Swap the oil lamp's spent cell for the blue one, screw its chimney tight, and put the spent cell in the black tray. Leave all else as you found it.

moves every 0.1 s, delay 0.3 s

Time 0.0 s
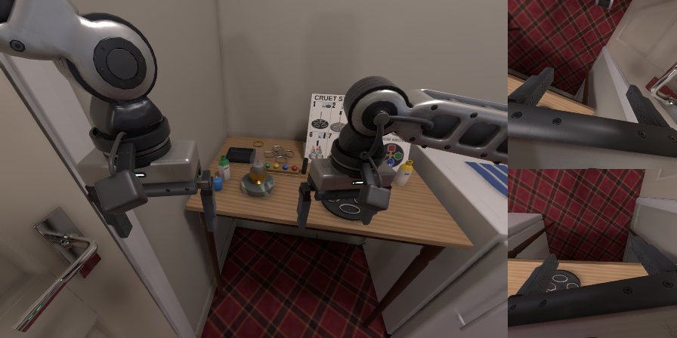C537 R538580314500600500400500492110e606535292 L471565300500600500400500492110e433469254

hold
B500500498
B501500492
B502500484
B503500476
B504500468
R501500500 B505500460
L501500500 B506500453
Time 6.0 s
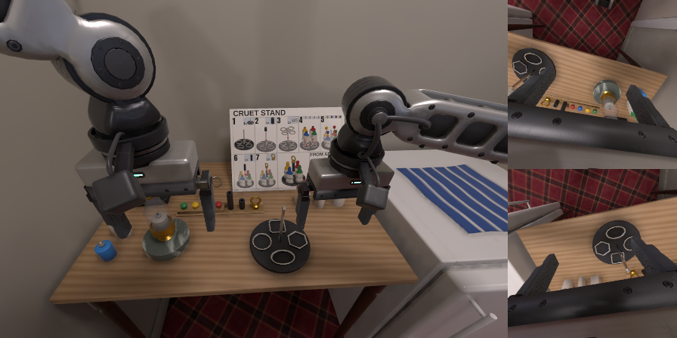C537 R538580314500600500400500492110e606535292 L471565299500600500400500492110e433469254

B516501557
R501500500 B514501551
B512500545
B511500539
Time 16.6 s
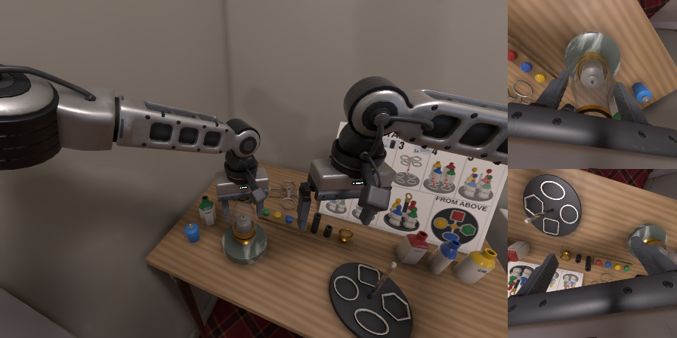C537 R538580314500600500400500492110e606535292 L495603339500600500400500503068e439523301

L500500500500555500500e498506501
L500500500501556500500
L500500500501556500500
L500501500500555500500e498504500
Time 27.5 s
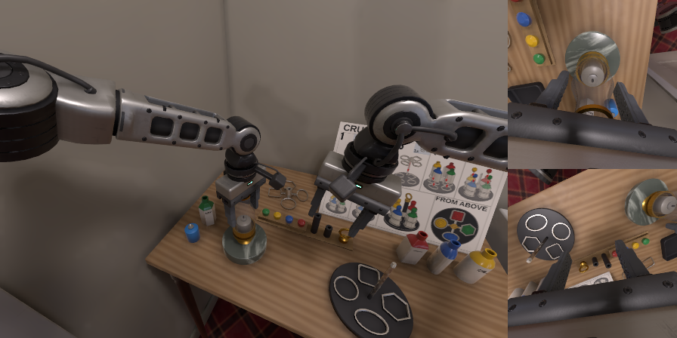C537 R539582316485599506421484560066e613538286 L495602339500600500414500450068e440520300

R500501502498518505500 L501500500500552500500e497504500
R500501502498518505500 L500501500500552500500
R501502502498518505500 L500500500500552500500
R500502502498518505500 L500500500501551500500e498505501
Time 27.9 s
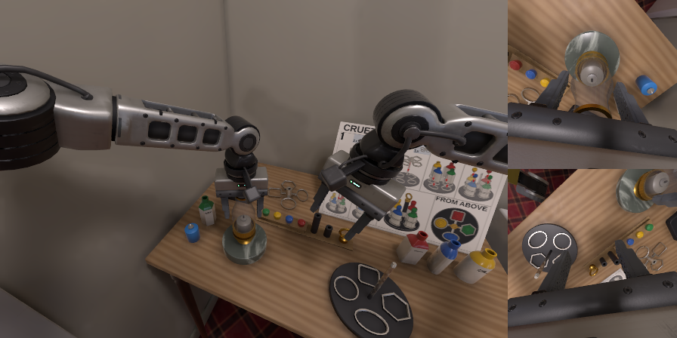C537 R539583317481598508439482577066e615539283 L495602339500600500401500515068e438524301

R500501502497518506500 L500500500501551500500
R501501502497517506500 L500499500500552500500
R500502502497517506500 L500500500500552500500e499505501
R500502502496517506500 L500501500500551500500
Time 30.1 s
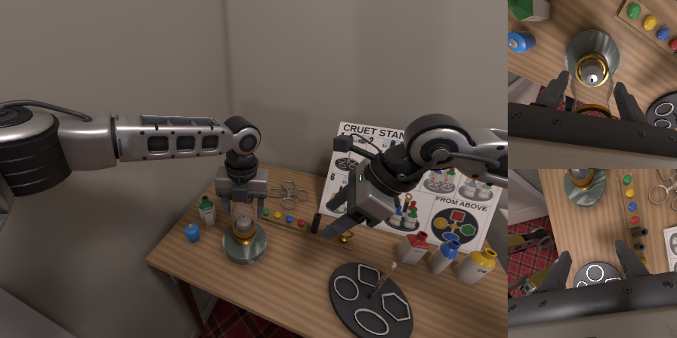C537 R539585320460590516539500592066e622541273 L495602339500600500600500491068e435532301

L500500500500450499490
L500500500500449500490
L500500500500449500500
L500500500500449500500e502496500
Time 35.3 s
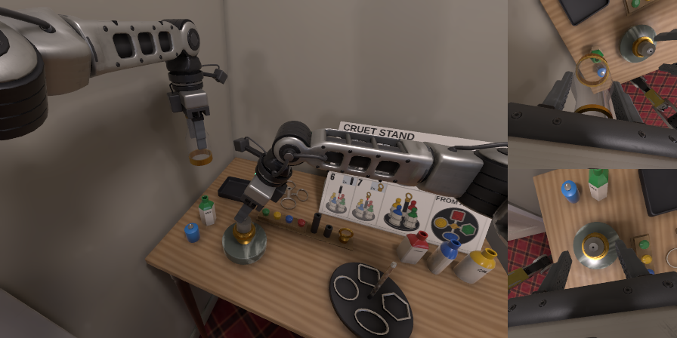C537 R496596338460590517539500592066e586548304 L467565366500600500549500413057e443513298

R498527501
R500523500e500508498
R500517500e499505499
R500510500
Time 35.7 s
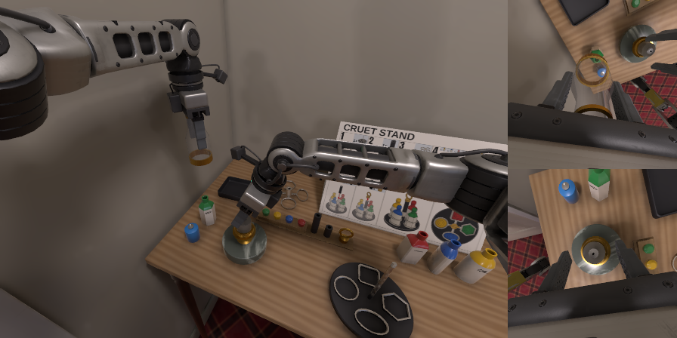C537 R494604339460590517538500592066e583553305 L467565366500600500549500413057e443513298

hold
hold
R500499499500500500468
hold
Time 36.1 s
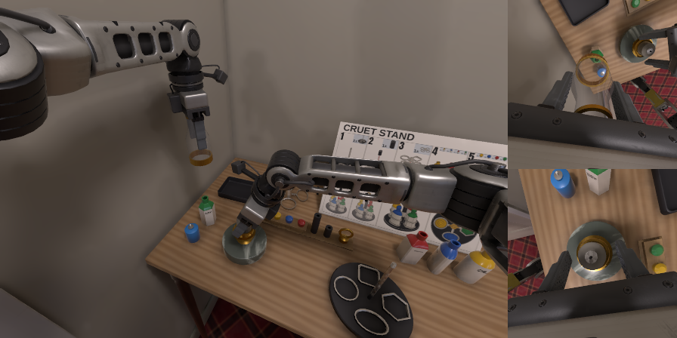C537 R494611339460590517539500592066e583555304 L467565366500600500549500413057e443513298

hold
hold
R500498500
R500488500500500500497
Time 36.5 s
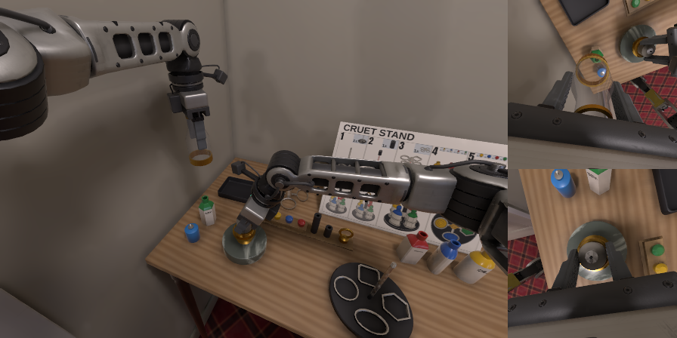C537 R494610339460590517538500592037e583555304 L467565366500600500549500413057e443513298

R501477500
R503474497500502500500
R507479492500504500500
R514492481500507500500
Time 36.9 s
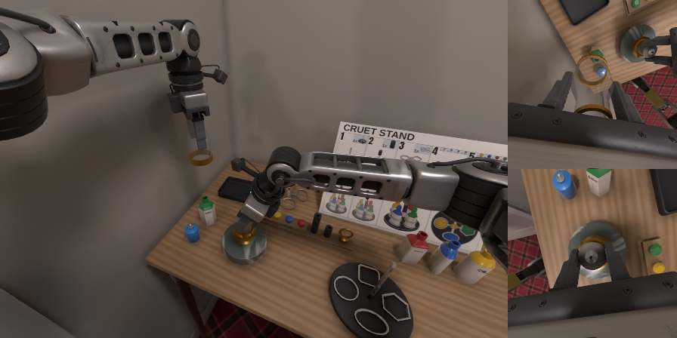C537 R494604339460590517539500592036e584553305 L467565366500600500549500413057e443513298

R521505473500511500500
R525516469499512500500
R525523469499512500500
R524526469500512500500
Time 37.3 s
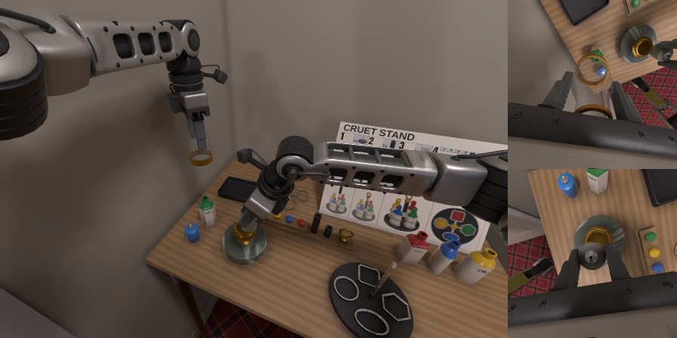C537 R500601332462590521548500587036e591551302 L467565366500600500549500413057e443513298

R523527471500511500500
R519524476500509500500e514510486
R514519482500506500500
R507511490
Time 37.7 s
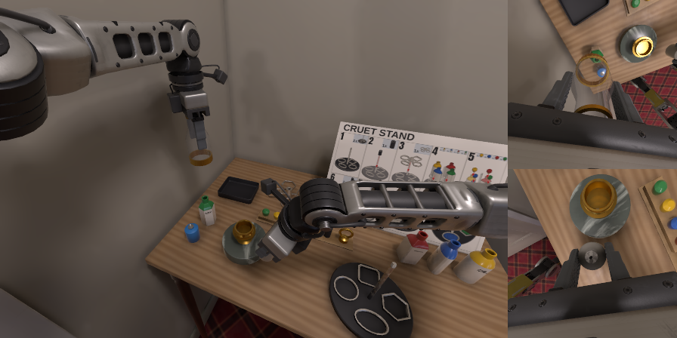C537 R511612318466590527563500578036e600557294 L467565366500600500549500413057e443513298

R502504497499501500500
hold
hold
R500510500
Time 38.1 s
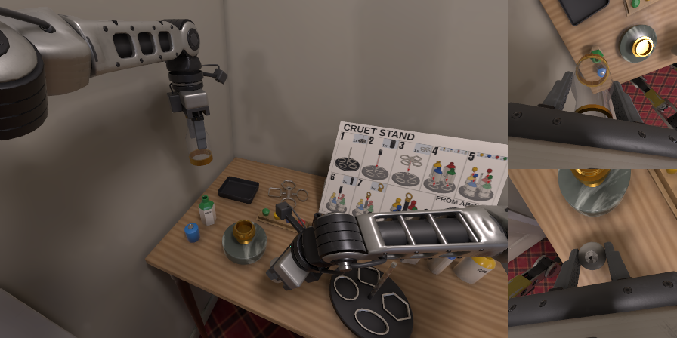C537 R514617313468590529568501574036e603559291 L467565366500600500549500413057e443513298

R500520500
R500521500
R500515500
R500509500
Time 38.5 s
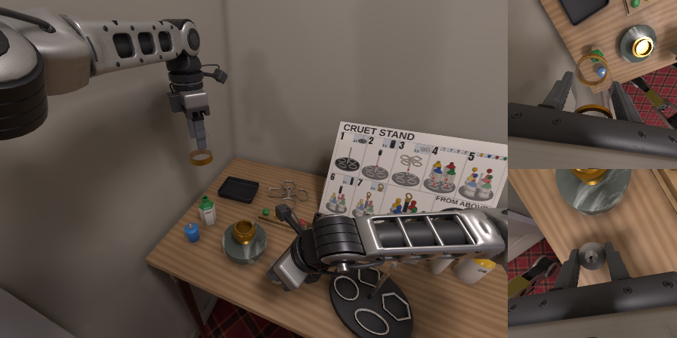C537 R514622313468590529568501574036e603561290 L467565366500600500549500413057e443513298

R500504500501500500529
hold
hold
hold
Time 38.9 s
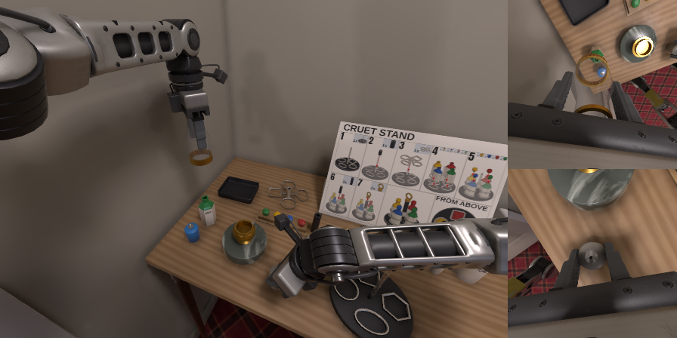C537 R514626314468590529568500574054e602563290 L467565366500600500549500413057e443513298

R500498500
R500487500
R499475500
R495469502500502500500
R489469506501504500500e488487514
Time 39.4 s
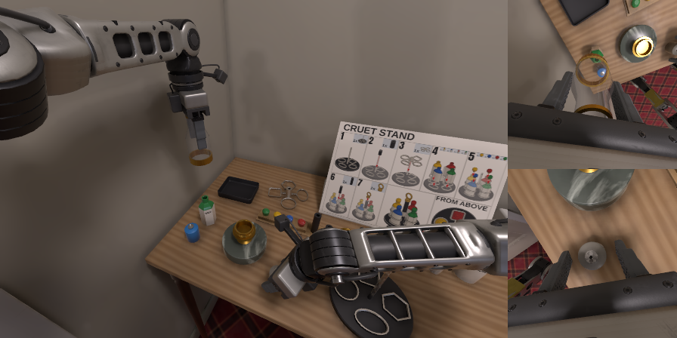C537 R514625313468590529568500574065e603562290 L467565366500600500549500413057e443513298

R475474513503509500500
R464481519504513500500
R458488522505515501500
R456493523505515502500
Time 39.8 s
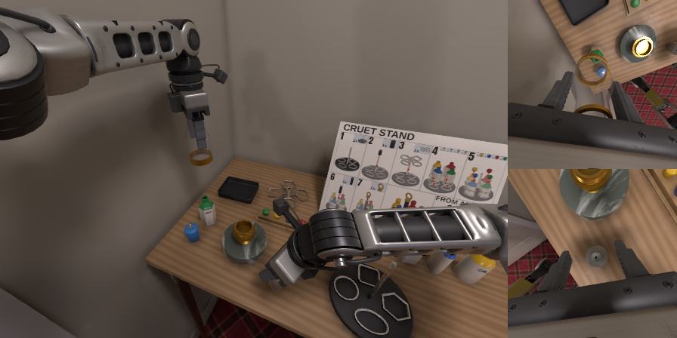C537 R511612316469590532571499570065e597558296 L467565366500600500549500413057e443513298

R456497523505515503500
R456499523506514503500
R456501523507513503500e448504507
R456503523507513504500
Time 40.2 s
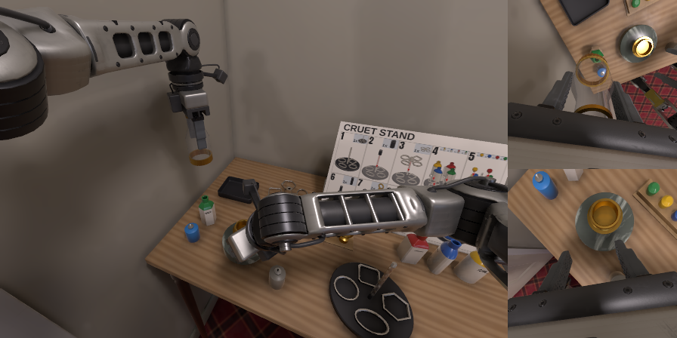C537 R492607325476586544585496553065e574562305 L467565366500600500549500413057e443513298

R456504523506513504500
R458506521506512504500
R464506519506510504500e458495495
R472505515505507504500e467492496
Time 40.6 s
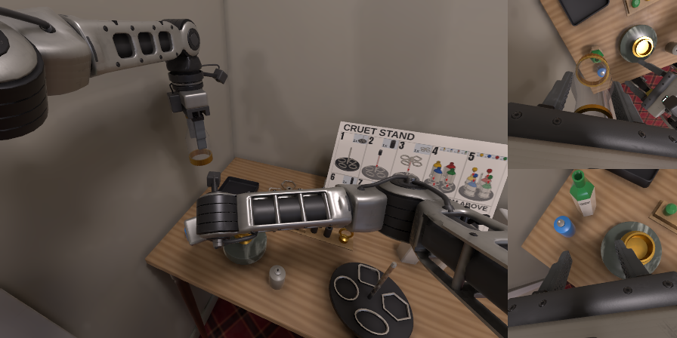C537 R473608335483581556594497534065e552564307 L467565366500600500549500413057e443513298

R484502509e482494498
R495502503
R501501501500500500500
hold
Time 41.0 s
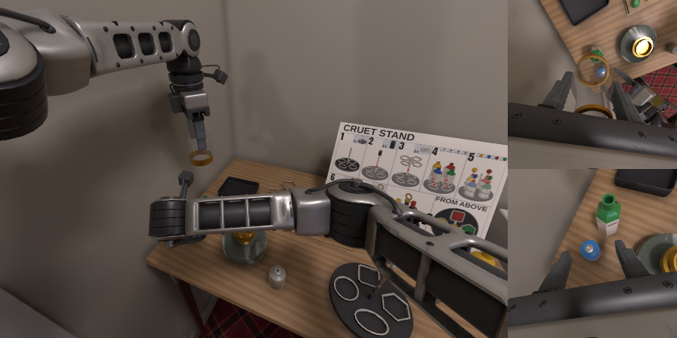C537 R458611343487576564598500520065e537562305 L467565366500600500549500413057e443513298

R500502501
R499509507e497498500
R498518512e494498499
R498524509e494503497
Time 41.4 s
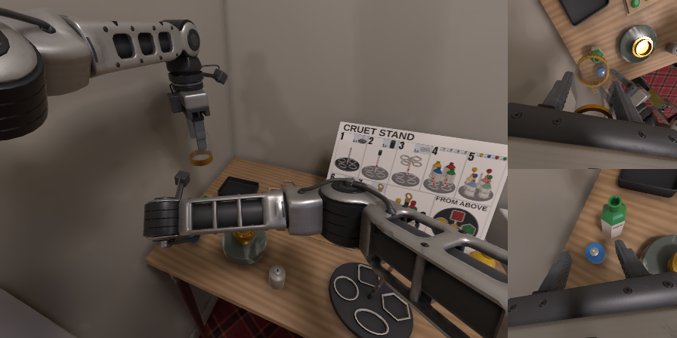C537 R458611343487576564598500520065e537562305 L467565366500600500549500413057e443513298

R498527503
R500524501
R500518500
R500510499
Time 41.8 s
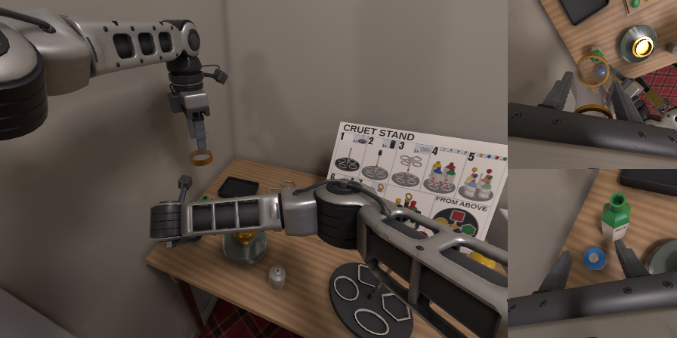C537 R457621347487576564598500520065e534563303 L467565366500600500549500413057e443513298

hold
hold
R500499501500500500469
hold
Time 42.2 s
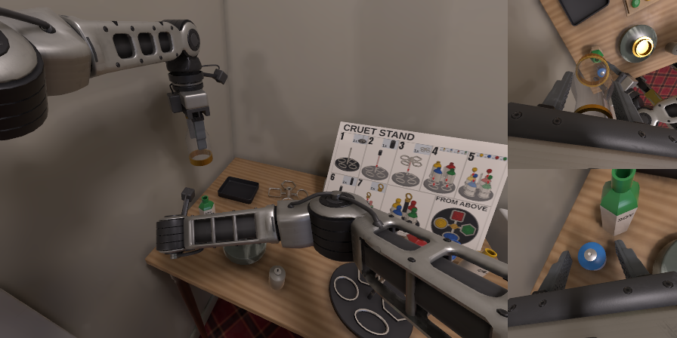C537 R457626347487576564598500520065e534566302 L467565366500600500549500413057e443513298

R500500500
hold
R500498500
R500487500500500500497
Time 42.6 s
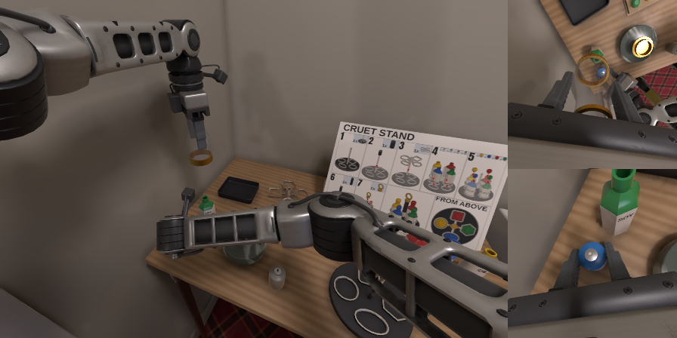C537 R457626347487576564598500520037e534566302 L467565366500600500549500413057e443513298

R501473500
R506463498500498500500
R512458496499496500500
R522461494499492500500
R532468492499488499500
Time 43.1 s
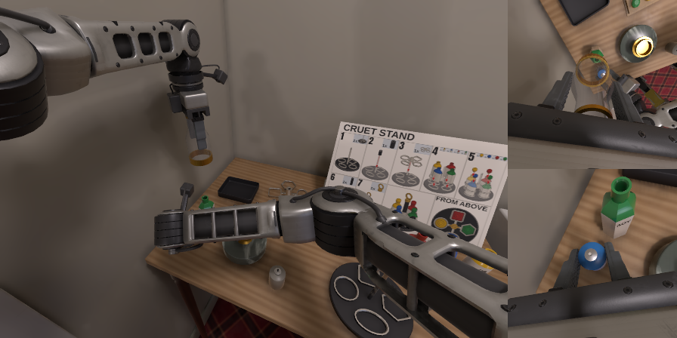C537 R458618347486576564598500521037e537561305 L467565366500600500549500413057e443513298

R540478491499486499500
R544487491500485500500e562488502
R545493492500485501500e563489496
R545497494500485500500e561491490
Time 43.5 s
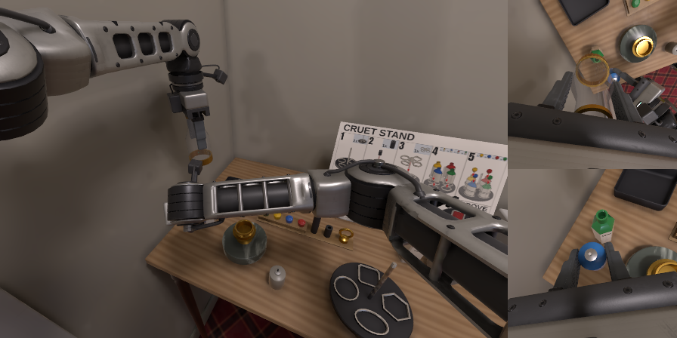C537 R469602344478577561594500534037e556554310 L467565366500600500549500413057e443513298

R539500497500487500500e551494487
R530501499501491500500e539497487
R516501499501495500500e521498492
R505501500e506497498
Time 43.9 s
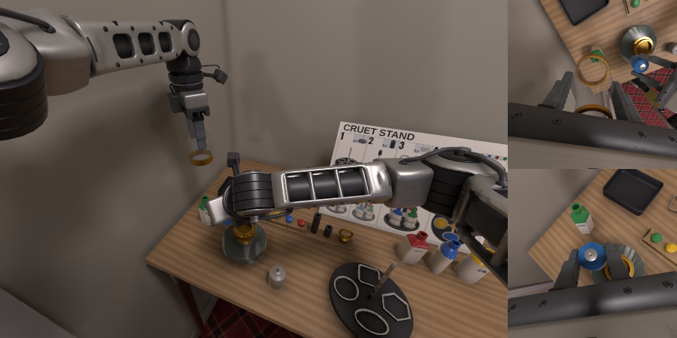C537 R490599341464576554583500556037e581550306 L467565366500600500549500413057e442513298

R500500500e500499500
hold
hold
R500509500
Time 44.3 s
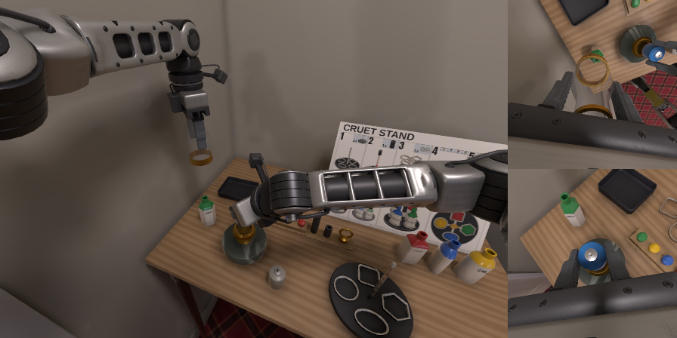C537 R494600340461575553580500560037e587549304 L467565366500600500549500413057e443513298

R500518501
R500519500
R500515500
R500513500
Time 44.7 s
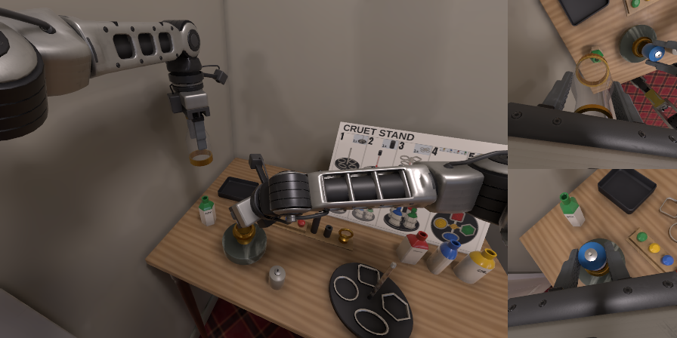C537 R494602340461576553580500560037e586552304 L467566366500600500549500413057e443513298

R500511500
R500507500
R499503500500500500529
hold
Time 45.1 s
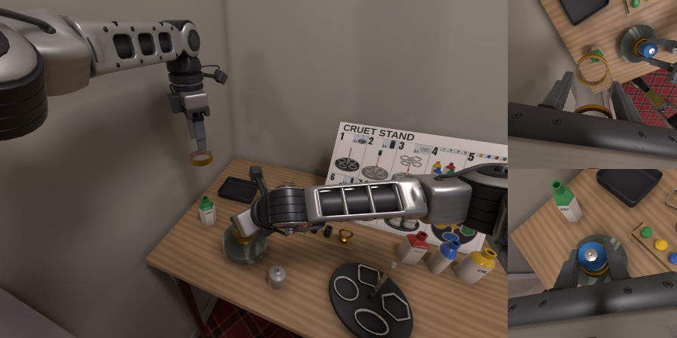C537 R494610341461576553580500559037e586556303 L467566366500600500549500413057e442513298

hold
hold
R501498500
R501487500
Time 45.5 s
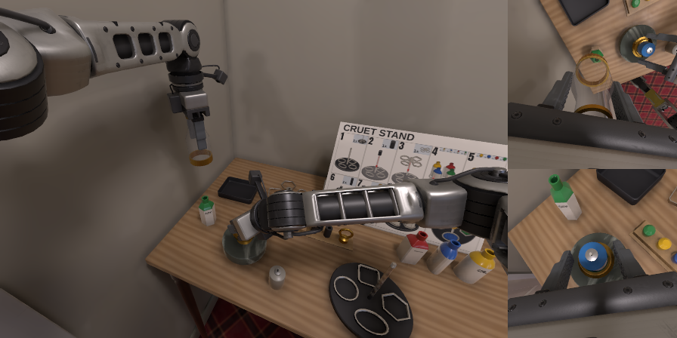C537 R494611341461576553580500560066e586556303 L467566366500600500549500413057e443513298

R501476499e503483503 L502501499500501500500
R502473496500498501500 L511506493500504500500
R507478491500496501500 L521512486500508500500
R515489482500491502500 L528517479500511500500
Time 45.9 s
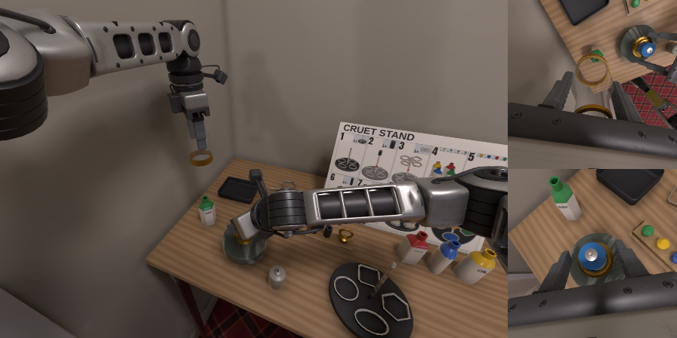C537 R494605340461575553580500560066e586552303 L467566366500600500548500412057e442513298

R522501473501487502500 L532521475500513500500
R527510467502485503500 L532522473500514500500
R528515464503484504500 L531521471500514500500
R528518464504484505500e539501462 L529521470500513500500
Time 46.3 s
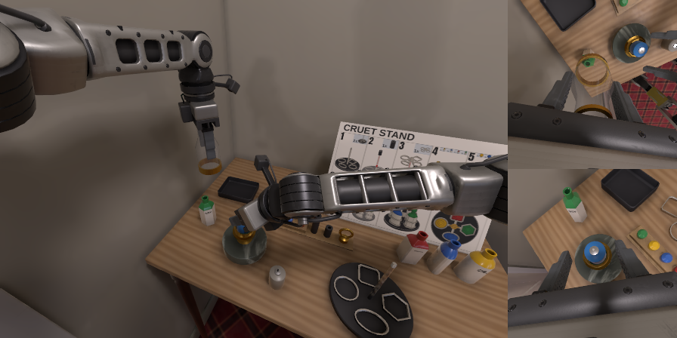C537 R500600333453574548572501569066e597549298 L478573358500600500534500406057e440511297

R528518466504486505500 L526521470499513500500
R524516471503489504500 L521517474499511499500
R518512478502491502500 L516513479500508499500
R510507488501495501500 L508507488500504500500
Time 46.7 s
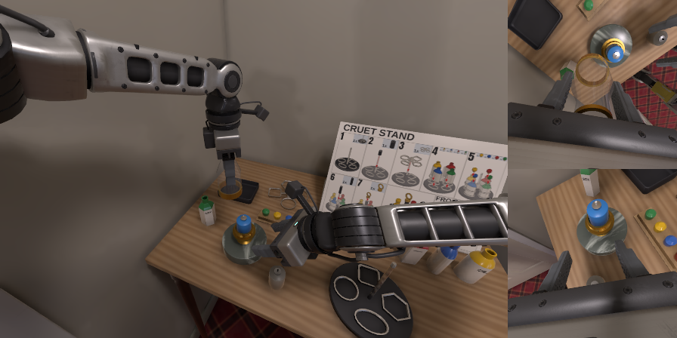C537 R511606319440569540556501583066e614550282 L490582346499600500516500401057e440510297

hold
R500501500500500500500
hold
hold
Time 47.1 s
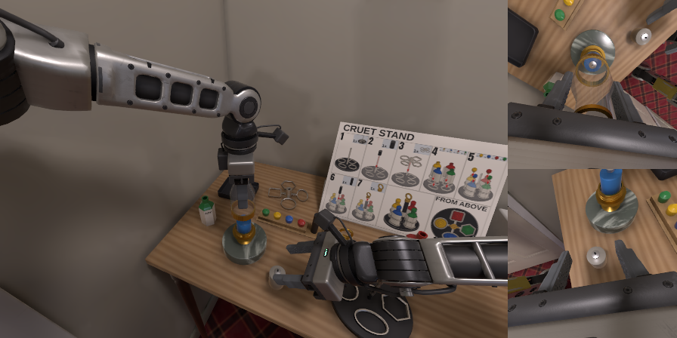C537 R517610311433565536547500588066e620550274 L495587339500600500506500400057e441510297

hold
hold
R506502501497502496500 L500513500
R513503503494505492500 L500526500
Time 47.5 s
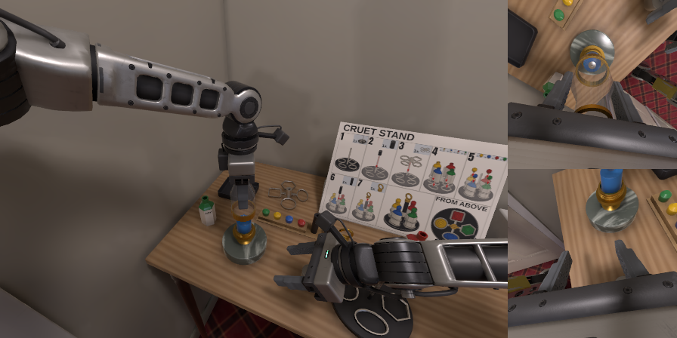C537 R517611311433566536547500588066e620550274 L495587339500600500506500400057e441510297

R518505504492507490500 L500528500
R520506504492508488500 L500522500
R521505504492508488500 L500518500
R520504503493508488500 L500514500
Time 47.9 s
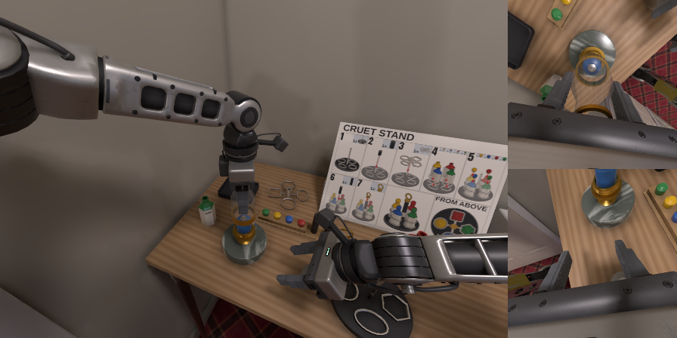C537 R521611312440572535552501586066e620547275 L495594339500600499507499400057e441515298

R517506503494507490500 L500509500
R512509502496505493500e495497507 L500504500500502500500
R507518502498502496500 L500501500500510500500
R502526501 L500501500500520500500e499501500
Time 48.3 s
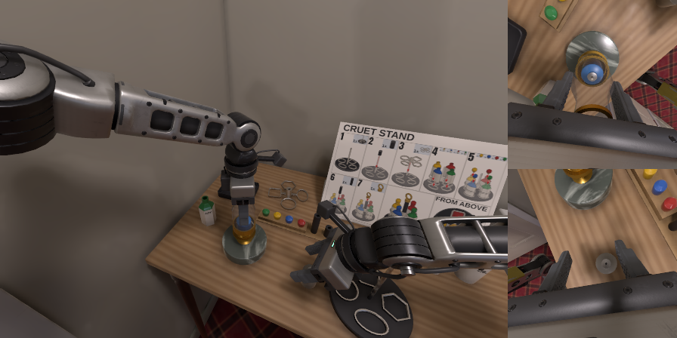C537 R531614314460586531563501578066e619545277 L495602339500600500507500400057e442518300

R500525500 L500501500500534500500
R500519499500500500469 L500501500500546500500
R499510500 L500501500500551500500e496508502
R500504500 L500501500500551500500
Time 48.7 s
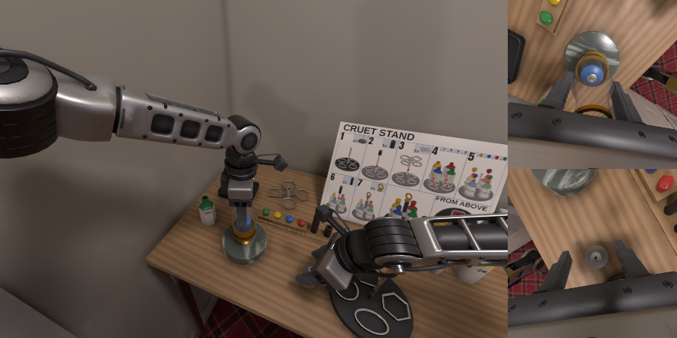C537 R532622314464588530564500577066e617547279 L495601339500600500485500401057e441519300

L500501500500551500500e497508502
L500501500500551500500
R501501500500501500497 L500501500500551500500e497506501
L500501500500551500500
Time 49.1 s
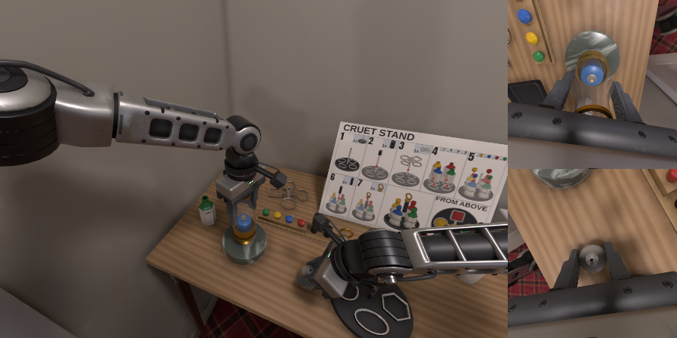C537 R532626314463588531564500577037e616549280 L495602339500600500416500446057e439522300

L500501500500551500500
R500498500 L500501500500551500500e498506501
R500487500 L500501500500551500500
R501473503 L500501500500551500500e499505501
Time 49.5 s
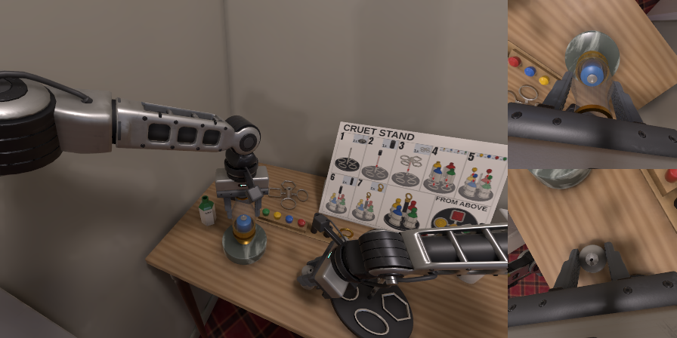C537 R532626314463588531565500576036e616549280 L495602339500600500401500510057e437526301

R503465513500499500500 L500501500500551500500
R505464524 L500501500500551500500
R506470535 L500501500500552500500e500504501
R507479544500499500500 L500501500500552500500
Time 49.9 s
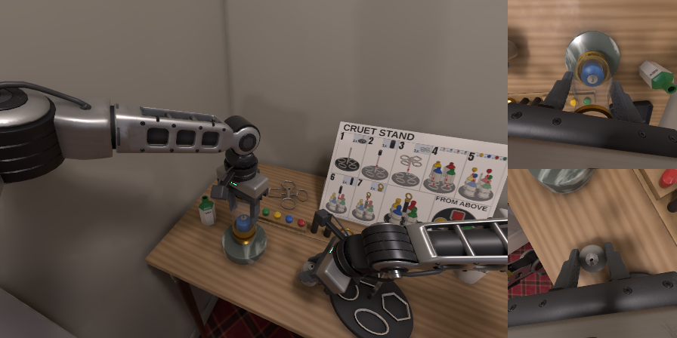C537 R533618315464588531565500576036e618544278 L495602339500600500436500577057e436528301

R506487549e490490515 L500501500500551500500
R504491550500499500500e486492519 L500501501500551500500
R502494550e482497522 L500501501500551500500
R500497551e479500523 L500501501500551500500
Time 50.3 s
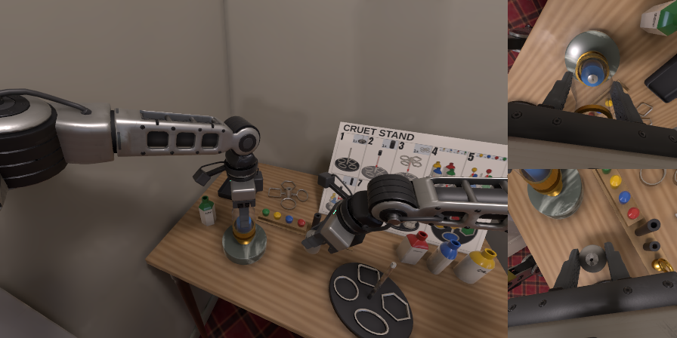C537 R536606334463588530563500577036e616539282 L495602339500600500517500598057e436530301

R497500551500499500500 L500501500500551500500
R494500551 L500501500500551500500e500501500
R491501550 L500501501500551500500
R488501548501499500500 L500501501500551500500
